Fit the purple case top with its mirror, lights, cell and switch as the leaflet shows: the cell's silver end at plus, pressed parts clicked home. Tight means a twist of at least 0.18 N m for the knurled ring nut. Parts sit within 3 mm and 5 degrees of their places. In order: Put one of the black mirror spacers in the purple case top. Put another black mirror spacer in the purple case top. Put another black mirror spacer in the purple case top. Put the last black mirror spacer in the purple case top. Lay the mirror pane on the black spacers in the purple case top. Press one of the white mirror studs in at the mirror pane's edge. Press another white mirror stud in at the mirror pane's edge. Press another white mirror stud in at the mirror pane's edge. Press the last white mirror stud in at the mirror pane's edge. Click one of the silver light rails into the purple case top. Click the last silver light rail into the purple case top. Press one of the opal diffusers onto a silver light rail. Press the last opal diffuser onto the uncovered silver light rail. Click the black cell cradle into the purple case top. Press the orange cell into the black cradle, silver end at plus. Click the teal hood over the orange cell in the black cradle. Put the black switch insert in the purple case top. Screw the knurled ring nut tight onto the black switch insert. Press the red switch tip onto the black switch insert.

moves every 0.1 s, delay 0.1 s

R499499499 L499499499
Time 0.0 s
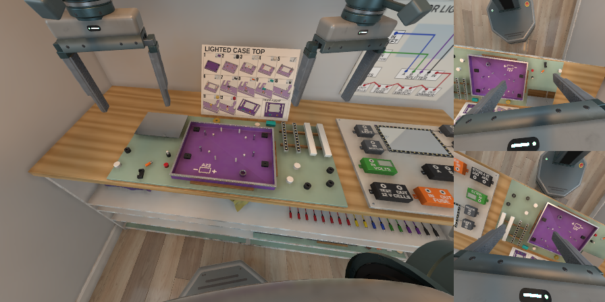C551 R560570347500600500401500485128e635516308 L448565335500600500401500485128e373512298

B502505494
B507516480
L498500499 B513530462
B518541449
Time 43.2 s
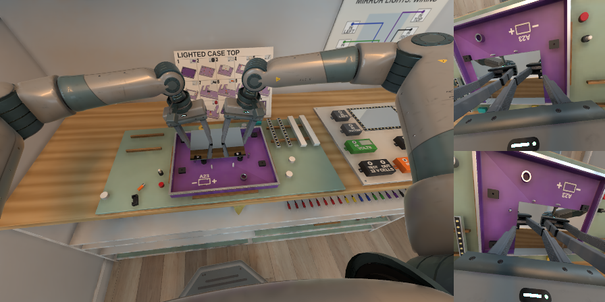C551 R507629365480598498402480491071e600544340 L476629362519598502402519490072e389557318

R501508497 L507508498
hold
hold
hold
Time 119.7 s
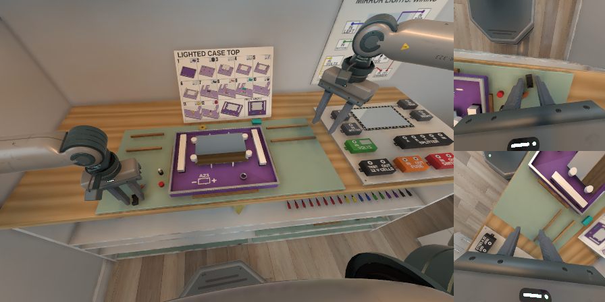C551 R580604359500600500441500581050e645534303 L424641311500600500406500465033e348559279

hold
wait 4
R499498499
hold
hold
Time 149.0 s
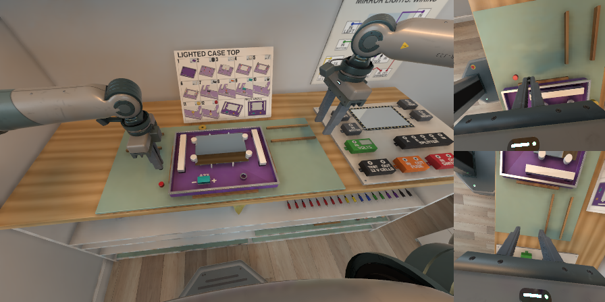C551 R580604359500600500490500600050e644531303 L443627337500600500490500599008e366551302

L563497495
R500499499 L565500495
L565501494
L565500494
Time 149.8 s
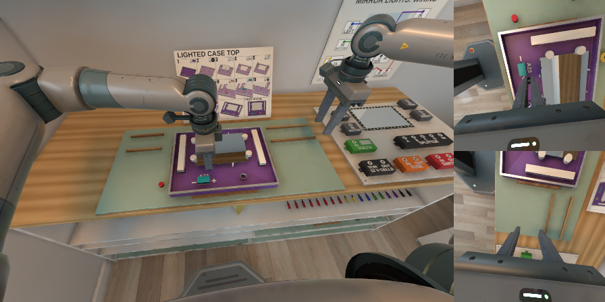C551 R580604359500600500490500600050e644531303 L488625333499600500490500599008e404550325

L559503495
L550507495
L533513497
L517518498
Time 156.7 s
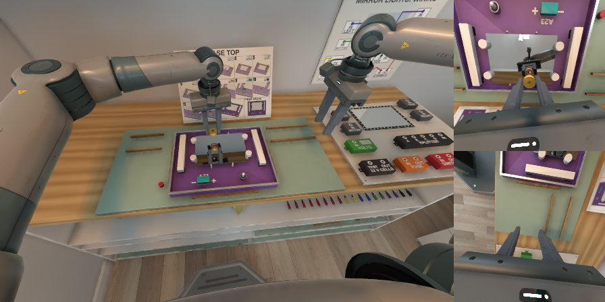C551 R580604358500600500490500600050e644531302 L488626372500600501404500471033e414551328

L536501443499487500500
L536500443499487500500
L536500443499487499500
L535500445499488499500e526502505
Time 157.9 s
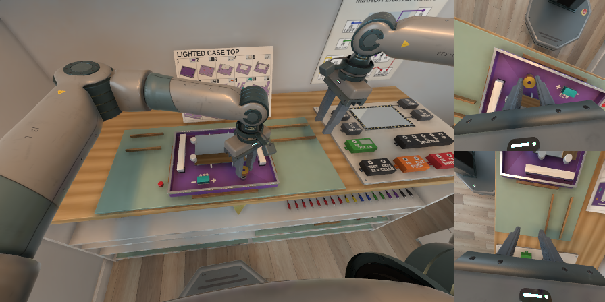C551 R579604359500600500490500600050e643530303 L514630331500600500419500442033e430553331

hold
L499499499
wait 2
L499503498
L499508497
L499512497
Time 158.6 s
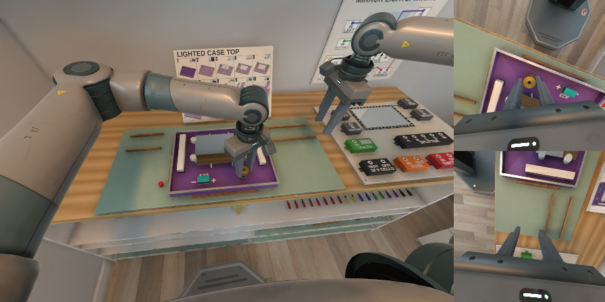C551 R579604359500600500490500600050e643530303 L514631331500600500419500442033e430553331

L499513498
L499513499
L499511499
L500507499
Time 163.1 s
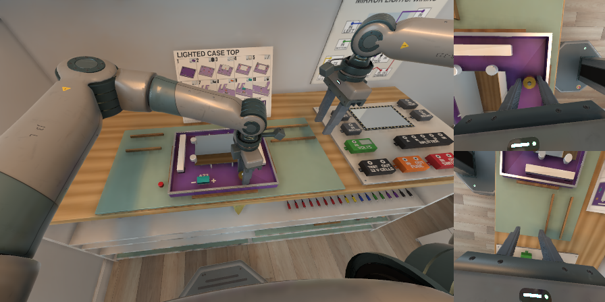C551 R579604359500600500490500600050e643531303 L514638331500600499533500406042e431551331

L499499499501434500500e501501501
L500500499500434500500
L500499499500434500500
L499499499500434500500e501501501
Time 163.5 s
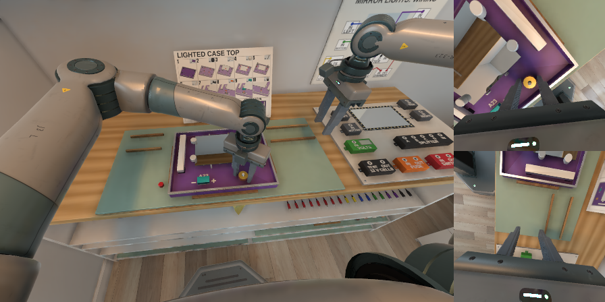C551 R579605359500600500490500600050e643531303 L514638331500600500591500460042e431552331

L499499499501434500500
L499499499500434500500
L500499499500434500500
L499499499500434500500
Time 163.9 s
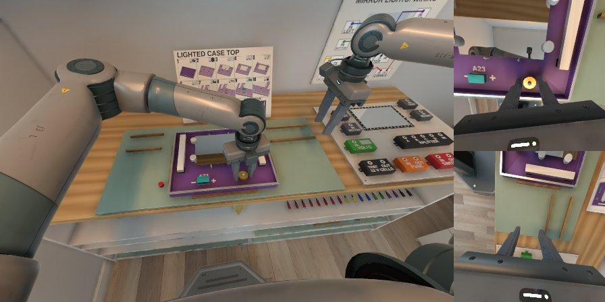C551 R579604359500600500490500600050e643531303 L514638331500600500595500531042e431552331

L499499499500434500500e501503500
L499499499500434500500
L500499499500434500500
L500499499500434500500
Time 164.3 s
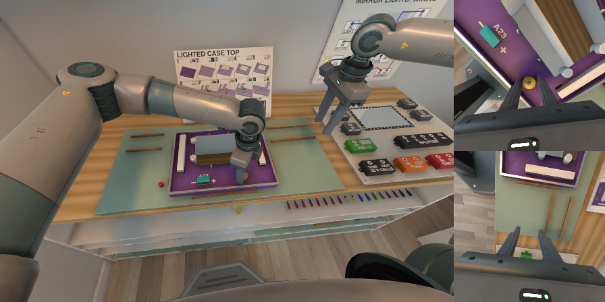C551 R579604359500600500490500600050e643531303 L514638331500600500532500595042e430554331

L499499499500434500500e501503500
L499499499500434500500
L499499499500434500500
L499499498500434500500
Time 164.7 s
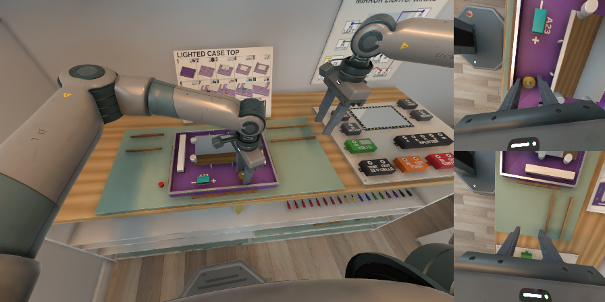C551 R579604359500600500490500600050e643531303 L514638331500600500451500587042e430555331

L499500499500434500500e502503500
L499500499500434500500
L500499499500434500500
L500499499500434500500
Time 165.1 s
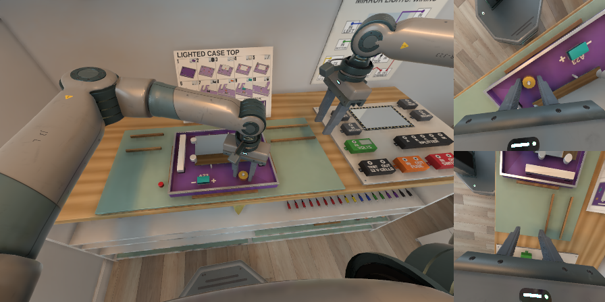C551 R579604359500600500490500600050e643531303 L514638331500600500403500523042e430556331

L499499499500434500500
L499499499500448500500
L499499499500471500460
L500499499500489500460
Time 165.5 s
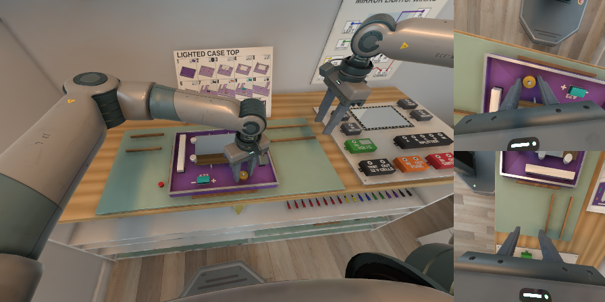C551 R579604359500600500490500600050e643531303 L514638331500600500415500447042e430559331

L499499499500498500462
Le500498500
hold
L499499499500515500500
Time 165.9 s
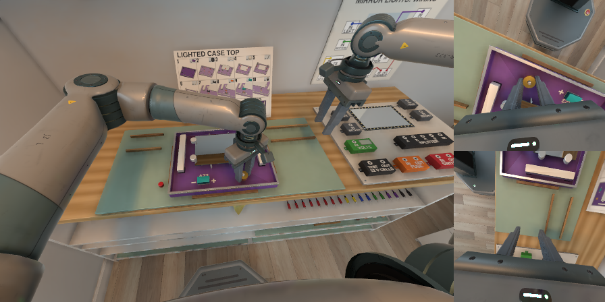C551 R579604359500600500490500600050e643531303 L514638331500600500420499439032e430559331

L500499499500537500500
L499499499500555500500
L499499498500563499500e501494501
Re499502501 L499499498500566500500
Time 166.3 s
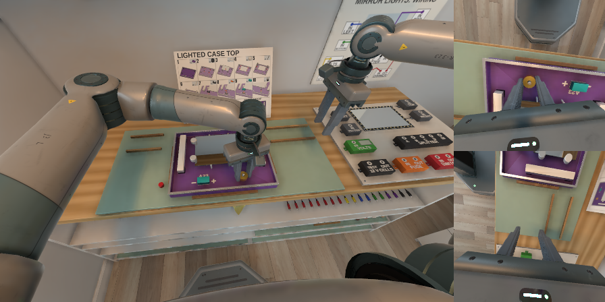C551 R579605359500600500490500600050e643531303 L514639331500600500407500463032e430559331

L499499498500566500500
L499499498500566500500
L499499498500566500500
L498499499500566500500
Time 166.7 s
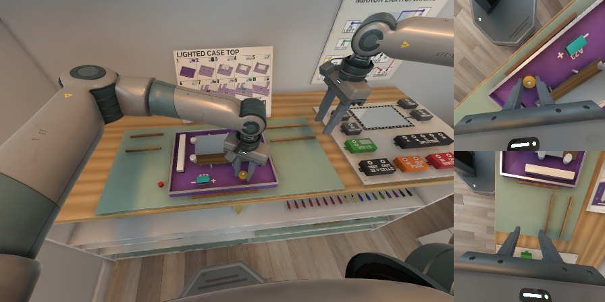C551 R579604359500600500490500600050e643531303 L514638331500600500415500552032e430555331

L498499499500566500500
L498499499500566500500e499497500
L498499499500567500500
L498499499500567500500
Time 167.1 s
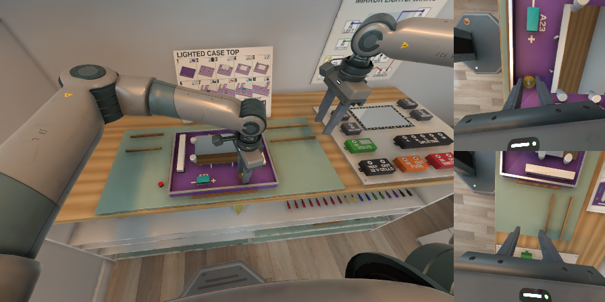C551 R579604359500600500490500600050e643531303 L514638331500600500481500598032e430555331

L498499499500566500500e501495501
L498499500500566500500
L498499500500566500500
L498499500500566500500
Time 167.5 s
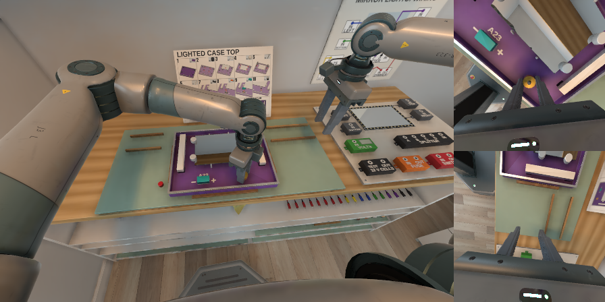C551 R579604359500600500490500600050e643531303 L514637331500600500560500580032e431552331

L498499500500566500500e502496501
L498499500500566500500
L498499501500566500500
L499499501500566500500
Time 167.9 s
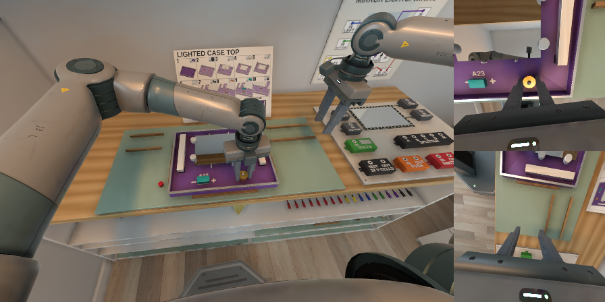C551 R579604359500600500490500600050e643531303 L514638331500600500598500520032e431551331

L499499501501566500500
L499499501501566500500e503497500
L499499500501566500500
L499499500500566500500
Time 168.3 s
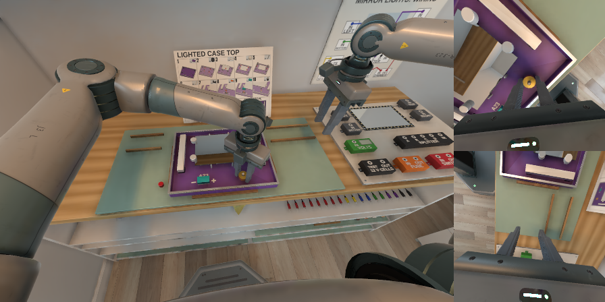C551 R579604359500600500490500599050e643531303 L514638331500600499574500433032e431552331

L500499500500556500500
L500499500500534500500
hold
hold
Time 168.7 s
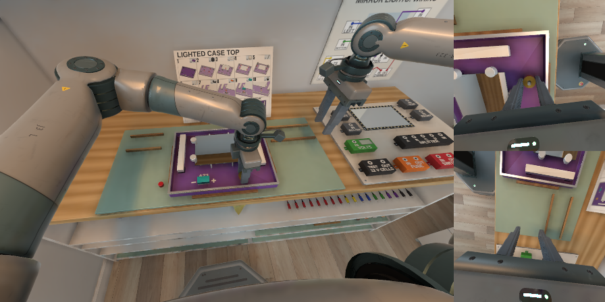C551 R579604359500600500490500600050e643531303 L514638331500600500515500401032e431551331

L500499500500501500500
hold
hold
hold
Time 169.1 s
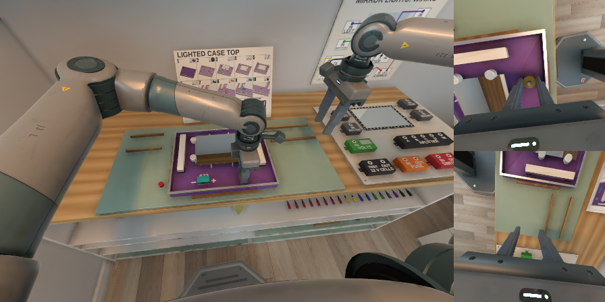C551 R579604359500600500490500600050e644531303 L514638331499600500511500401032e432551331

L500499500500499499510
hold
hold
hold
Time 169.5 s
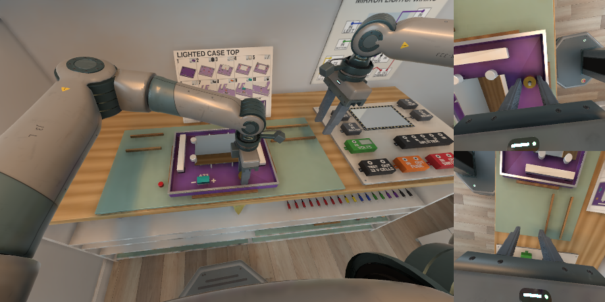C551 R579604359500600500490500600050e643531303 L514638331500600500512500401042e431551331

L499499498501489500500e502496500
L499499498501467501500
L499499499500446501500
L499499499500435500500
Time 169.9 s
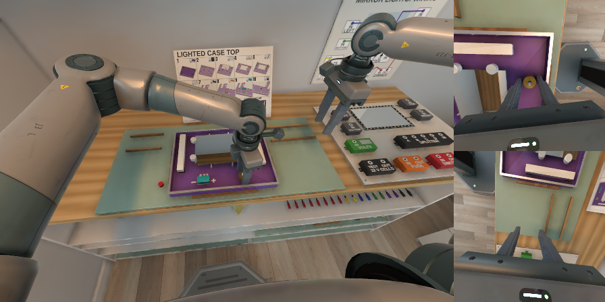C551 R579604359500600500490500600050e643531303 L514638331500600500535500406042e431550331

L499499499500432500500
L499499499500432500500e500502500
L500499499500432500500
L500499499501432500500
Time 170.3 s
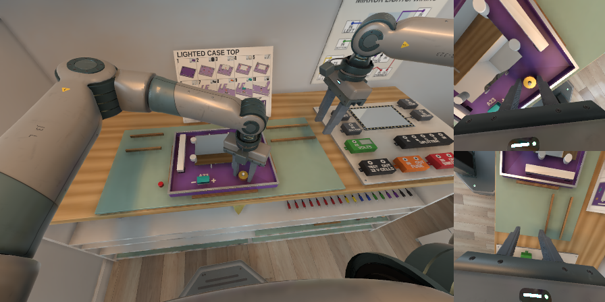C551 R579604359500600500490500600050e643531303 L514638331500600499589500455042e431551331

L500499499501432500500
L499499499501432500500e500503500
L499499499500432500500
L499499499500432500500
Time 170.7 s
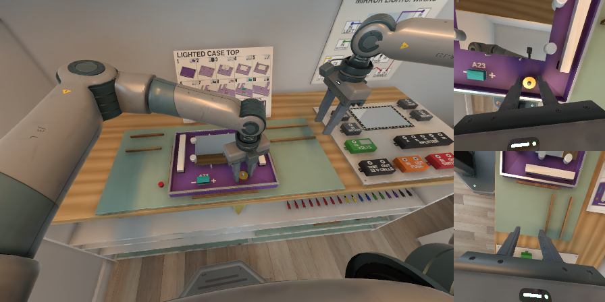C551 R579604359500600500490500600050e643531303 L514638331500600500588500547042e431553331

L499499499500432500500e500503500
L499499499500432500500
L499499499500432500500
L499499498500432500500e501504500
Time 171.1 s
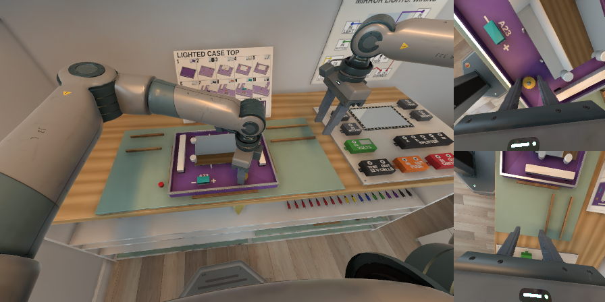C551 R579604359500600500490500600050e643531303 L514639331500600500522500598042e430554331

L500499498500432500500
L500499499500432500500
L500499499500432500500
L499500499500432500500e501503500
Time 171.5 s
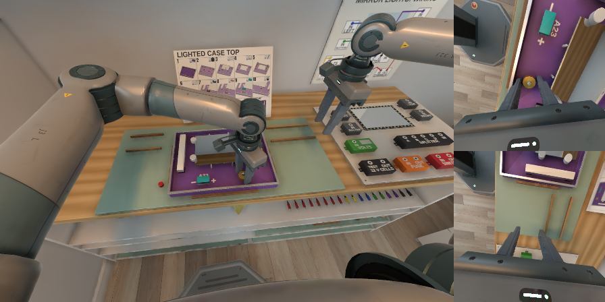C551 R579604359500600500490500600050e643531303 L514638331500600500441500581042e430555331

L499500499500432500500
L499499499500432500500
L499499499500443500500
L499499499500465500500
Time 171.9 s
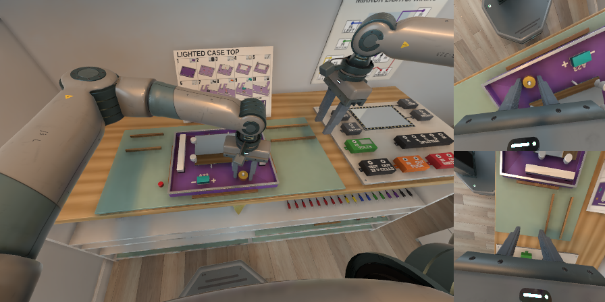C551 R579604359500600500490500600050e643531303 L514638331500600500400500509042e430556331

L499499499500485500460
L499499499500496500460
L499499499500500500490
L499499499500501500490
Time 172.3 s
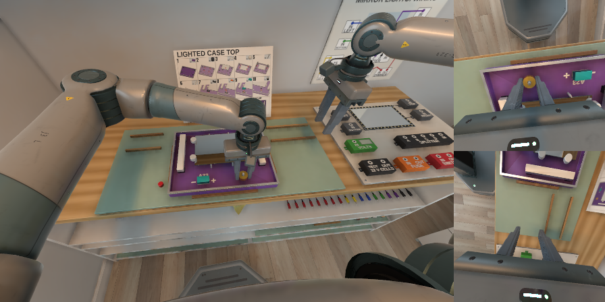C551 R579604359500600500490500600050e643531303 L514638331500600500401500487032e430557331

L499499499500511500490
L499499499500533500500
L499499499500553500500e502495500
L499499499500564500500
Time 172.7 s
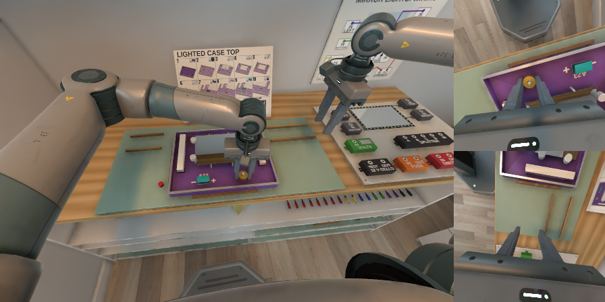C551 R579604359500600500490500600050e643531303 L514638331500600500401500512032e430557331

L499499499500567500500
L499499499500568500500
L499499499500568500500
L499499499500568500500e501495501
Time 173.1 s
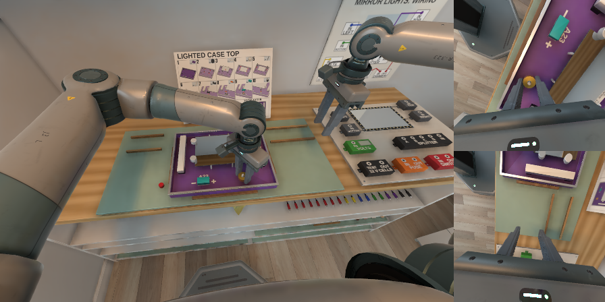C551 R579606359500600500490500599050e643531303 L514640331500600500434500575032e430557331

L499499499500568500500
L499499499500568500500
L498499499500568500500e501495500
L498499500500568500500
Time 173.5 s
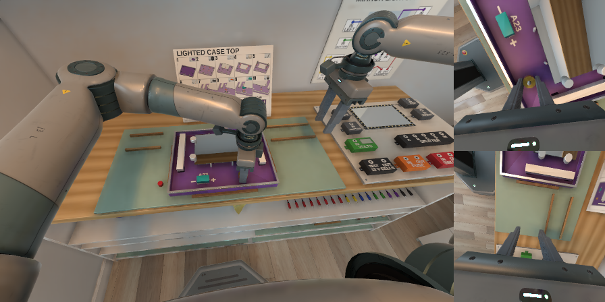C551 R579603359500600500490500600050e643531303 L514637331500600500524500597032e431553331

L498499500500568500500
L499499500500568500500
L499499500500568500500e501496501
L499499500500568500500
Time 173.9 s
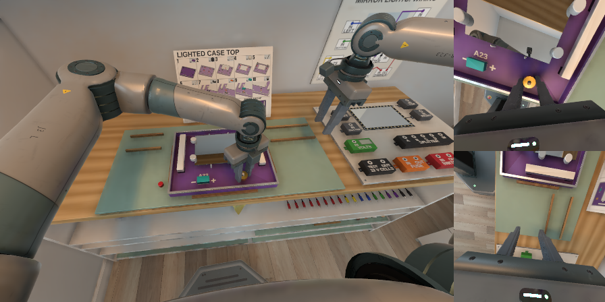C551 R579604359500600500490500600050e643531303 L514638331500600500589500546032e431553331

L499499500500568500500
L499499500500568500500
L499499500500568500500
L499499500500568500500e502497500
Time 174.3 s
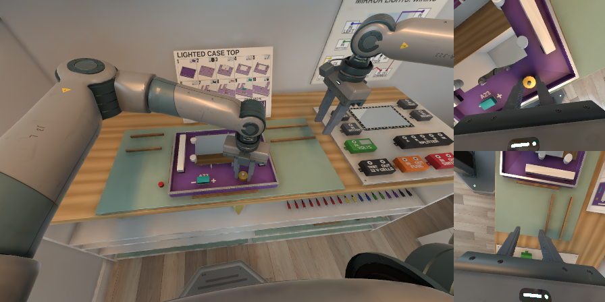C551 R579604359500600500490500600050e643531303 L514639331500600500593500463032e431552331

L499499500500568500500
L499499500500568500500
L499499500500558500500
L499499500500535500500
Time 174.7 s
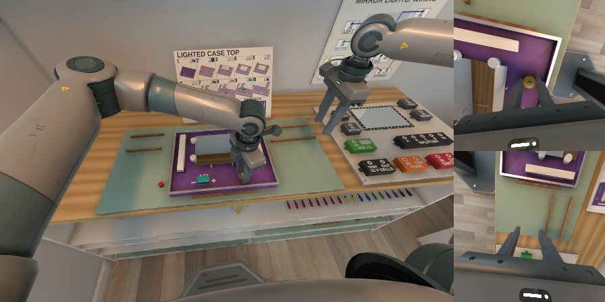C551 R579604359500600500490500600050e643531303 L514639331500600500534500406032e431551331

L499499500500515500500
hold
hold
hold
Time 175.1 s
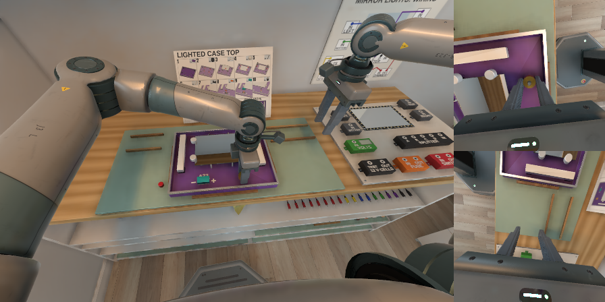C551 R579604359500600500490500600050e643531303 L514639331500600500512500401032e431551331

L500499500500499500510
hold
hold
L499499498
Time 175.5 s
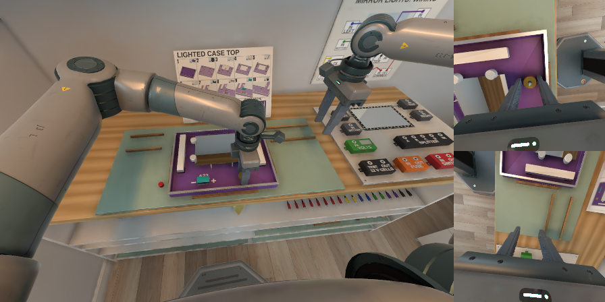C551 R579604359500600500490500600050e643531303 L514639331500600500513500401042e431551331

L499499498500489500500
L499499498500467500500e501498500
L499499499500447500500
L499498499500436500500
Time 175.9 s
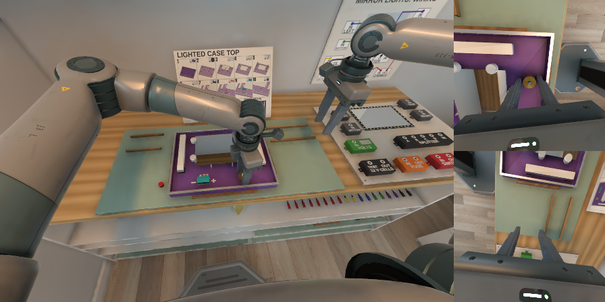C551 R579604359500600500490500600050e643531303 L514639331500600500536500407042e431551331

L500499499500432500500
L500499499500432500500
L499499499500432500500e501502501
L499499499500432500500
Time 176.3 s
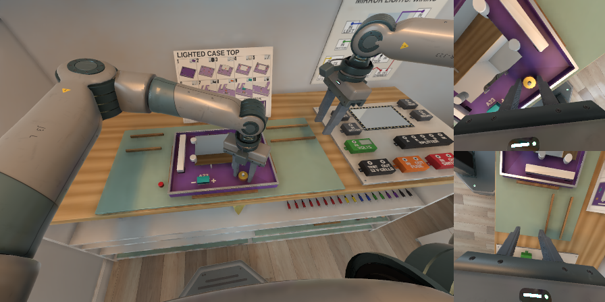C551 R579604359500600500490500600050e643531303 L514639331500600499594500465042e431552331

L499499499500432501500
L499499499500432501500
L500499499501432500500e500504500
L500500499501432500500
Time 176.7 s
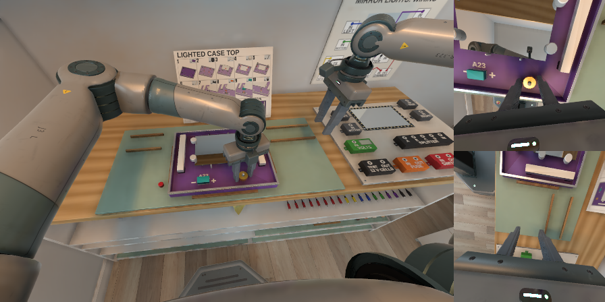C551 R579604359500600500490500600050e643531303 L514639331500600499588500548042e431553331

L499499499500432500500e501503500
L499499498500432500500
L499499499500431500500
L499499499500432500500e501504500
